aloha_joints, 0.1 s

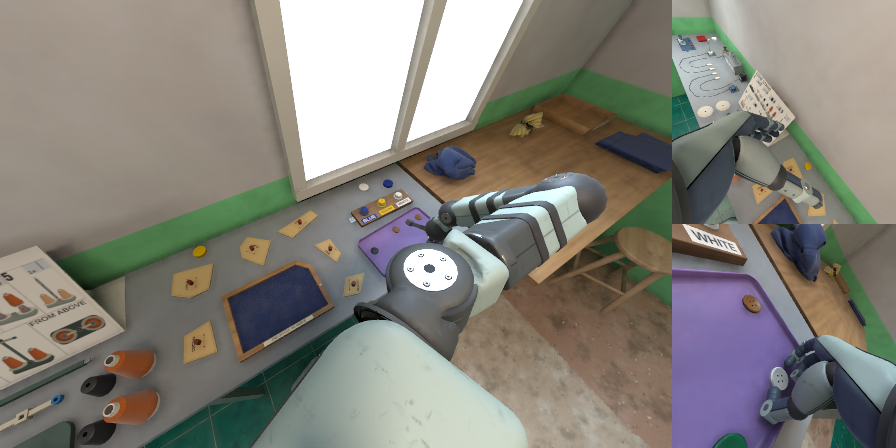R joints 73 115 54 107 32 43 -10, 111 -623 5, 0 0 -100, -10 -99 0, 19, tips 13 17 91, 14 62 92, 6 36 62, -8 34 55. L joints 166 29 70 90 79 -29 53, 467 123 626, 48 -68 -56, -56 -73 40, 81, tips 13 10 103, 18 -89 104, 3 -89 105, -11 -90 102. Torso joints 783. Base. Head -50 54. Camera 99 -58 707, 38 -45 -81, -77 -64 0
[2.892, 0.510, 1.218, 1.576, 1.386, -0.500, 0.930, 1.00, 0.013, 0.010, 0.103, 0.018, -0.089, 0.104, 0.003, -0.089, 0.105, -0.011, -0.090, 0.102, 1.272, 2.005, 0.941, 1.873, 0.562, 0.754, -0.175, 0.24, 0.013, 0.017, 0.091, 0.014, 0.062, 0.092, 0.006, 0.036, 0.062, -0.008, 0.034, 0.055, 0.783, 0.000, 0.000, 0.000, -0.874, 0.942]

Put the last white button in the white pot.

[2.892, 0.510, 1.218, 1.576, 1.386, -0.500, 0.930, 1.00, 0.013, 0.010, 0.103, 0.018, -0.089, 0.104, 0.003, -0.089, 0.105, -0.011, -0.090, 0.102, 1.272, 2.004, 0.937, 1.871, 0.557, 0.754, -0.176, 0.20, 0.013, 0.018, 0.091, 0.015, 0.057, 0.092, 0.006, 0.037, 0.061, -0.008, 0.033, 0.055, 0.783, 0.000, 0.000, 0.000, -0.873, 0.942]
